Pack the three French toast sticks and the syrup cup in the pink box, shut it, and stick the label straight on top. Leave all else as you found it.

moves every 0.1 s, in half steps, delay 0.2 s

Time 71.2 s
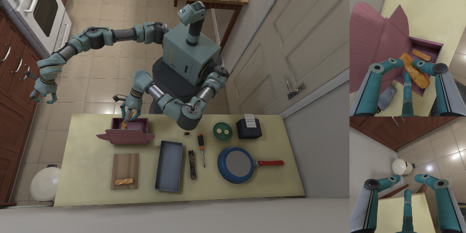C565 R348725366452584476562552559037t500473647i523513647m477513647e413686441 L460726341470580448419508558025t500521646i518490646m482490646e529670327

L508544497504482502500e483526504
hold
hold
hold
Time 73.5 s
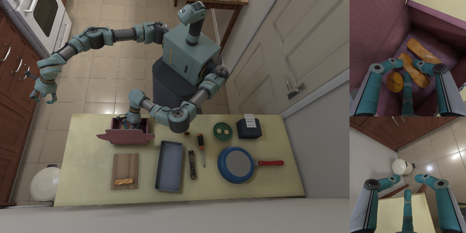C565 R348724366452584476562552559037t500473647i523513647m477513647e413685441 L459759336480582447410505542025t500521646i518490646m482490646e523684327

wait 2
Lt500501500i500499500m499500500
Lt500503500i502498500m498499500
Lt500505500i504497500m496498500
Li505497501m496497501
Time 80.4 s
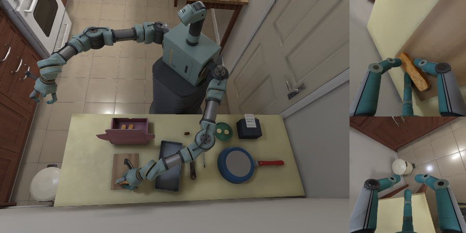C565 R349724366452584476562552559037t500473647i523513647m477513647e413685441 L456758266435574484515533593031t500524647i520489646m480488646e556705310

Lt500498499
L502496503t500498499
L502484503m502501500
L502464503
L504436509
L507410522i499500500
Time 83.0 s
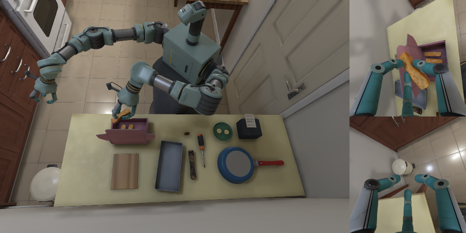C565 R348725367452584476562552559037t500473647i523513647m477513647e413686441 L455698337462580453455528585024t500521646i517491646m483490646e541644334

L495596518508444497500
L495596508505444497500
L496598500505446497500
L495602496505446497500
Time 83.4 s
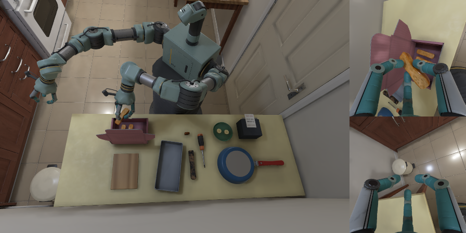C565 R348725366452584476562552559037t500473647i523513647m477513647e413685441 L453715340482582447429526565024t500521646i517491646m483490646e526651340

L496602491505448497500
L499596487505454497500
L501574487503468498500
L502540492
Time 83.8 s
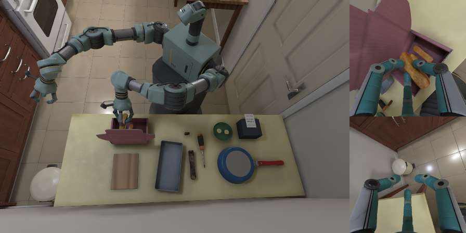C565 R348725366452584476562552559037t500473647i523513647m477513647e413685441 L453736339503585447411527538024t500521646i517491646m483490646e514663344

L503512498500494500500
hold
hold
hold
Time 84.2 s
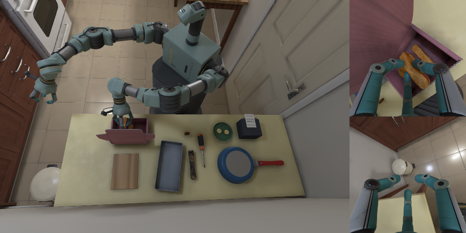C565 R349724366452584476562552559037t500473647i523513647m477513647e413685441 L453739338506585447410527534024t500521646i517491646m483490646e512667344

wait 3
L504498500
L505498497
hold
hold
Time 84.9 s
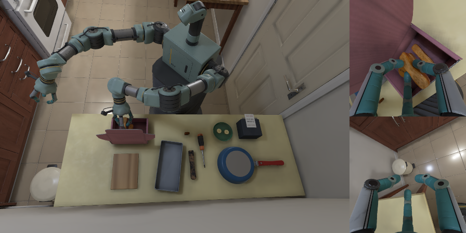C565 R348725366452584476562552559037t500473647i523513647m477513647e413685441 L453739338506585447410527534024t500521646i517491646m483490646e512667344

hold
hold
L503522491501500502500
L505548482
L506566480
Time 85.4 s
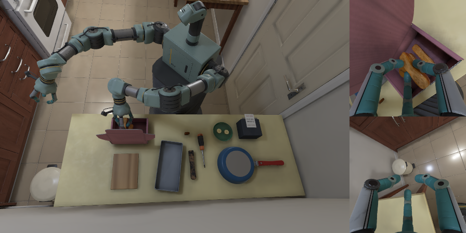C565 R348725366452584476562552559037t500473647i523513647m477513647e413685441 L453740337506585447410527534024t500521646i517491646m483490646e512667343

L505564485
L505554492
L503542498499500503500
L503526501
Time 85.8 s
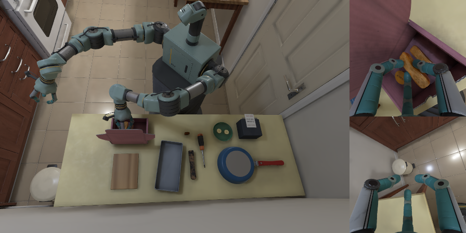C565 R348725366452584476562552559037t500473647i523513647m477513647e413685441 L453751334506585448410527534024t500521646i517491646m483490646e511675341

hold
hold
hold
hold
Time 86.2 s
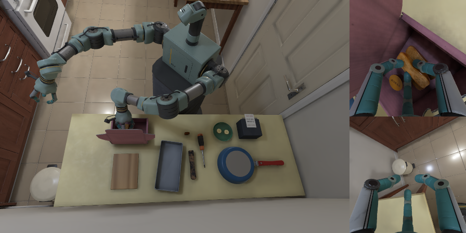C565 R348724366452584476562552559037t500473647i523513647m477513647e413685441 L453756334505585447410526534024t500521646i517491646m483490646e511678340

hold
Rt500496500i504502500m496502500 Li501499500m499500500
Rt500487500i511506500m489507500 Lt500502500i502498501m498499500
Rt500485500i513508500m487508500 Lt500504500i505497501m496498500
Ri510506500 Lt500505500i506497500m495498500
Li504497500
hold
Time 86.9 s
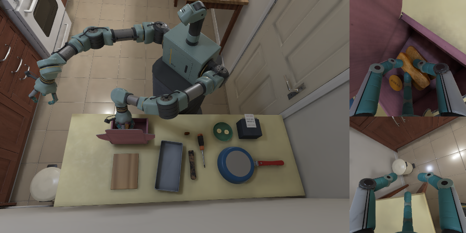C565 R348725366452584476562552559062t500460647i533519647m467519647e413685441 L453756334505585447410526534030t500524646i520489646m480488646e511678340

R509496506500498500500 L504494500
R524490527499486503500 L504476500500498500500
R540486551502472506500 L506452501e502482503
R553482571501458509500 L503424508
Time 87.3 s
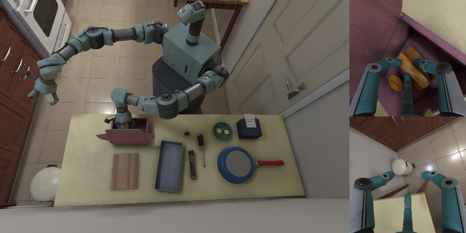C565 R349725367452584476561552559068t500458647i536521647m464521647e412685444 L453755334505585447410526534036t500526646i522487646m477487646e511677340

R557482575501450509500 L504410514502502499500
R557482570502446511500 L505408516506514501500
R553484564504444509500 L508418516511526502500
R548486557504444509500 L511436517515538505500
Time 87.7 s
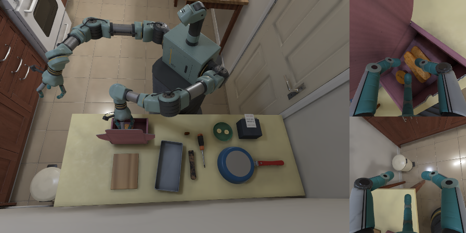C565 R357722378455582465542555573068t500458647i536521647m464521647e407687467 L453743335505585448410526534036t500526646i522487646m477487646e514668341

R546484554504444509500 L515454519518544505500
R543486553504444509500 L517466522518548505500
R542486554503444508500 L516474525518550505500
R539486553501444509500 L516478528519550507500
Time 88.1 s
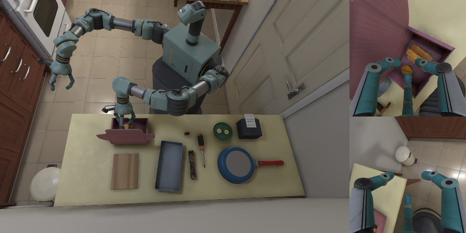C565 R366720388464580452511554583068t500458647i536521647m464521647e408688483 L454732339491589456420520556036t500526646i522487646m477487646e523662335

R540488551501444509500 L515482526520550506500
R539488549502444511500 L516484525520548506500
R537486547504444509500 L515486524520548506500
R537486547504444509500 L515488524520548506500
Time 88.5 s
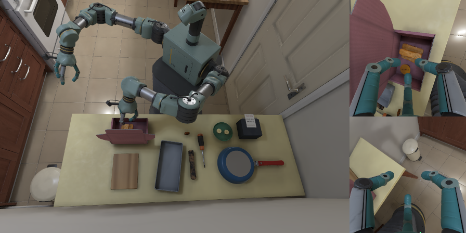C565 R373718397477579443478553582068t500458647i536521647m464521647e410690496 L456729344477593472440509580036t500526646i522487646m477487646e533663327

R539486546502444511500 L513488525520548506500
R537486547502446511500 L513488525519550507500
R539486549502444511500 L513488525519550507500
R540486548502444511500 L515490524519550507500
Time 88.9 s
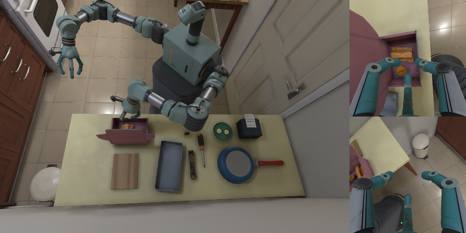C565 R381716406494579439445549568068t500458647i536521647m464521647e413691503 L458726350467594494471496595036t500526646i522487646m477487646e540668321

R541486550502444511500 L515490524519548504500
R541486550504444509500 L515490526519548504500
R542484554504444509500 L513488527520548506500
R545484555504444509500 L512488530519550507500
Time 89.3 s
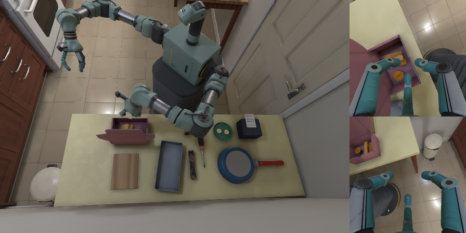C565 R388714415510580441422543546068t500458647i536521647m464521647e415690508 L460725355466593516501484599036t500526646i522487646m477487646e545673317

R548484557502444511500 L514488529519550507500
R554482563502444511500 L516486532519550507500
R557482566502446511500 L515484535519546507500
R553482564503454508500 L514484534517540504500
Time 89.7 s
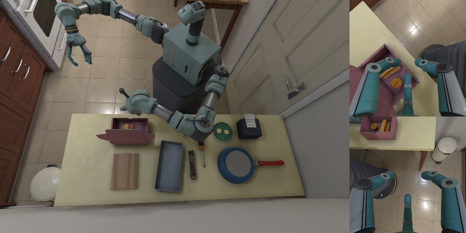C565 R395712424523582447410538521068t500458647i536521647m464521647e416690512 L462723360470589534527474593036t500526646i522487646m477487646e546678315

R545486552502466506500 L514484529512530504500
R529490534502480503500 L509490518508518502500
hold
hold
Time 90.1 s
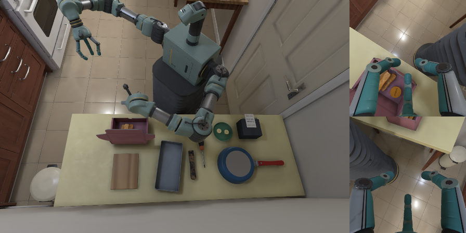C565 R405710435531584456406533496068t500458647i536521647m464521647e419690516 L465721366477584549549467580036t500526646i522487646m477487646e545681315

hold
hold
hold
hold
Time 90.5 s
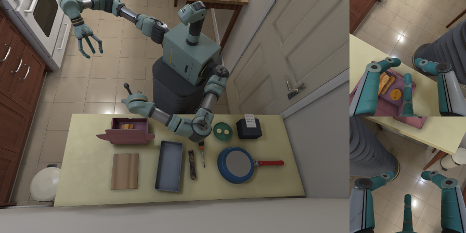C565 R405709436532584457406533495068t500458647i536521647m464521647e419690516 L465721366477584550550466580036t500526646i522487646m477487646e544681315

R506496498
hold
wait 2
R504498500
hold
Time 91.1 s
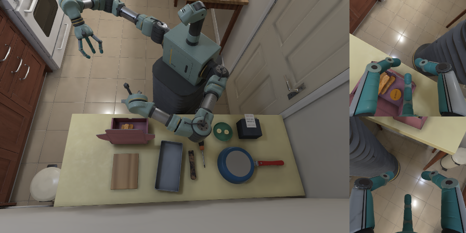C565 R405709436532584457406533495068t500458647i536521647m464521647e419690516 L465721366477584550550466580036t500526646i522487646m477487646e544681315

hold
B500499502
B500496508
B500492517
B500488527
B501484537
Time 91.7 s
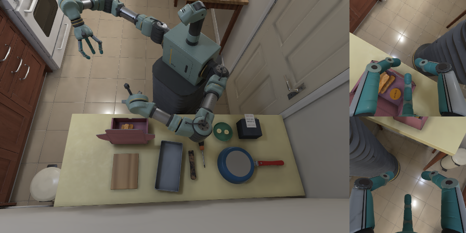C565 R405709433533584457406533493068t500458647i536521647m464521647e416690514 L465721365476584549548466581036t500526646i522487646m477487646e546681316

B501480545
B501476552
B501473559
B502471566
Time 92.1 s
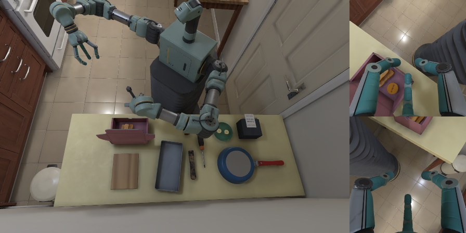C565 R400710420538584462408533481068t500458647i536521647m464521647e402690502 L469721361470584546537466586036t500526646i522487646m477487646e556681323

B502469572
B502466576
B502464580
B503464582
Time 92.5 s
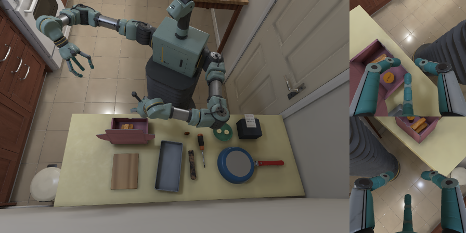C565 R398709399545584471414533462068t500458647i536521647m464521647e382690479 L477721355461584539519466592036t500526646i522487646m477487646e570681335

B503463583
B503463583
B503463583
B503464581
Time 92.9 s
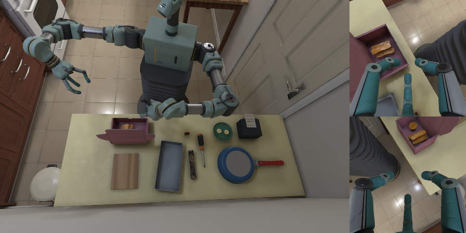C565 R400710373551584483425533443068t500458647i536521647m464521647e365690447 L487721350453584528496466594036t500526646i522487646m477487646e582681353

B502466578
B502468574
B502470569
B501472563
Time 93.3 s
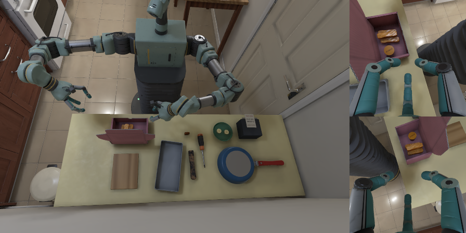C565 R407710350554584495441533427068t500458647i536521647m464521647e357690414 L498721348448584516474466590036t500526646i522487646m477487646e590681373

B501475556
B501478548
B501482540
B500486531
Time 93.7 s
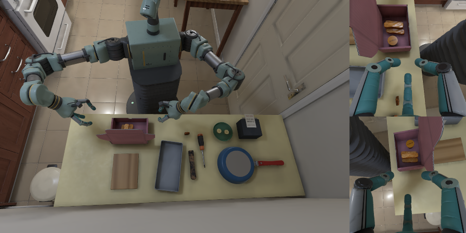C565 R416710335554584504454533418068t500458647i536521647m464521647e355690389 L506721348446584507459466585036t500526646i522487646m477487646e592681388

B500490522
B500494513
hold
hold
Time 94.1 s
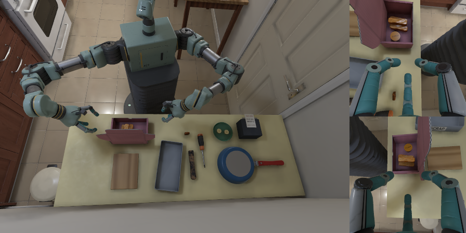C565 R421710329553584508460533415068t500458647i536521647m464521647e356690379 L510721348446584504453466582036t500526646i522487646m477487646e593681395

hold
hold
hold
R496506491 L495500477t500507500i507497500m494496500
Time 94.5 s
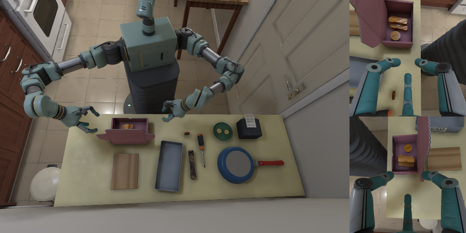C565 R421709329553584508460533415068t500458647i536521647m464521647e356690379 L510721348446584504453466582036t500526646i522487646m477487646e593681395

R493516478 L489500450t500516500i514492500m487492500
R490528462500502500500 L480500418500502500500
R486536452 L474500400
R484538449500504500500 L470498394499504498500
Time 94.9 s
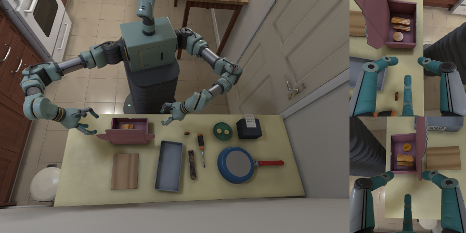C565 R420712326554584508460533415068t500458647i536521647m464521647e357690378 L508721341445584504454466582061t500539646i533481646m467481646e587681390

R486536452 L468496395
R488528463 L469494408497502499500
R493520474 L475494424
R496510486 L487496454
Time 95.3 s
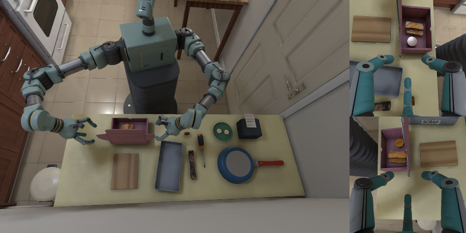C565 R417719316554584507458534416068t500458647i536521647m464521647e359691374 L502721321446584505455466583068t500542646i536479646m464479646e568680380

L495496482
hold
hold
hold
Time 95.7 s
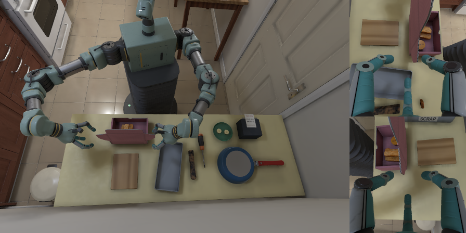C565 R416721314554584507458534416068t500458647i536521647m464521647e360691373 L500721315446584505455467583068t500542646i536479646m464479646e559680378

L499498503500502500500
R518496503 L483498504500500500500
R550496504 L452498507
R580496503 L430498509500494500500
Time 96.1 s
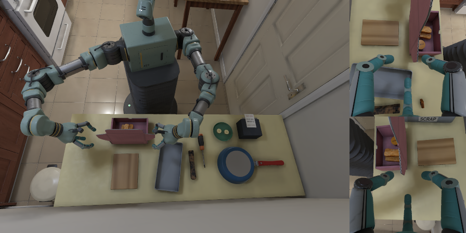C565 R417721314554584507458534416068t500458647i536521647m464521647e360691373 L500721315446584505455467583068t500542646i536479646m464479646e558680377

R596496505 L428500510502490499500
R581496505500506500500 L446500508503482498500
R550496504504516502500 L471498507506478498500
R518496503507524503500 L489496505508474497500
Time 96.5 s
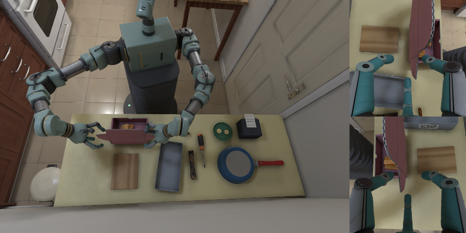C565 R431721314553584507458534416068t500458647i536521647m464521647e364691368 L488721316447585503451466580068t500542646i536479646m464479646e553680376

R504496502509528503500 L500498504509472496500
R499498503509530503500 L503498505511470498500
R498500504511530502500 L503500505511472498500
R499500506512528504500 L504500507513472499500
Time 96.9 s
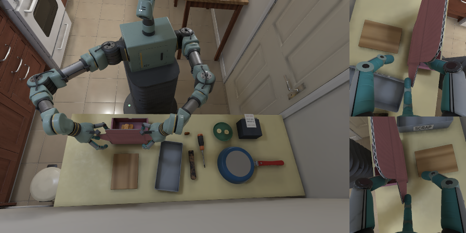C565 R434721314552585503444537426068t500458647i536521647m464521647e364691368 L486721316448586499437463568068t500542646i536479646m464479646e554679377

R499500506514528503500 L503500508513474499500
R500500507514528503500t500501500m499499499 L503500508513472499500m499501500
R500500507513528501500m499498499 L501500509513472499500
R503498508513528501500 L499500510513472501500
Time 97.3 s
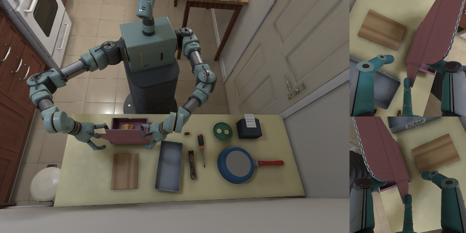C565 R433721314551586500431541440068t500457647i536521647m465523647e363692369 L487722316449586497427459554068t500542646i536479646m465478646e556679377

R503498508514528500500 L498500508513472501500t500499500m498502500
R505498508514528500500m498497500 L498500508514472503500m497502501
R505500508513528499500t500501499 L497500509514472503500t500499501m497503501
R508500509513530499500m498496500 L494500509512472504500
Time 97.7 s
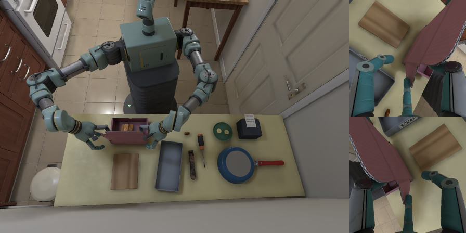C565 R433722315551586499422546458068t500458647i536521647m464523646e363692369 L487722317450586495418454535068t500542646i536479646m465477647e557679377

R509500511512530497500 L490500511512472504500
R515500512512530497500t500499500m498496500 L487502513512472504500m497504500
R519500514511528495500m498495501 L483502514510472505500
R524500515511528495500 L479500516508474505500
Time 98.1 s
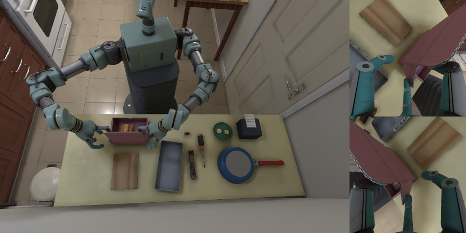C565 R434722316552586497417549474068t500459646i536521647m464523646e362693371 L486722318449586494415451519068t500541647i536479646m464477647e559679378

R531498518507524496500t500499501 L476500518505478504500m498504500
R513498520503520498500m498496500 L492498522504480502500t500501499m499504500
R477496524503516498500t500499501m498496500 L525498524503484505500
R449496521504518495500 L550496523504482507500
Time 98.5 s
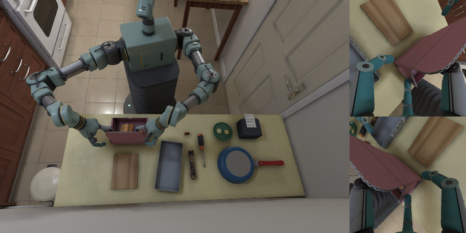C565 R438722319553585493415552489068t500458647i536521647m464521647e361693372 L482723321449585490414449505068t500541647i536479646m463479647e561679378

R444496512506524491500 L557498515506476510500
R450498504509530487500 L552498507508470512500
R454500499510534486500m499500500 L549500502509466513500
R457500496510532486500m501502500 L545500500509468513500m501499499
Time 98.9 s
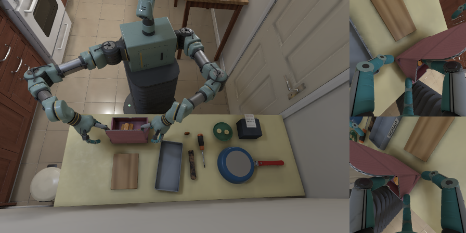C565 R429722321555583489417556502068t500458647i536521647m462518647e355694380 L491723323446583485417445491068t500542646i536479646m462482647e572681382

R460500497508530490500m501503500 L542500502508470512500m501497500
R471498499507522493500 L531498504505478508500m501497500
R484496501
hold
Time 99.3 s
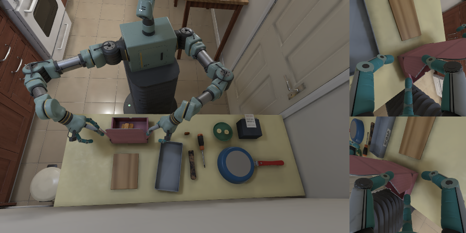C565 R422723320558579483423561521068t500458647i536521647m463520647e351695387 L498723322443580479425440474068t500542646i536479646m463480647e580683386

L501498502
hold
R502498503
R499498503501508497500t500506500i495497500m505498500 L504498502500492504500t500495500i496503500m504502500
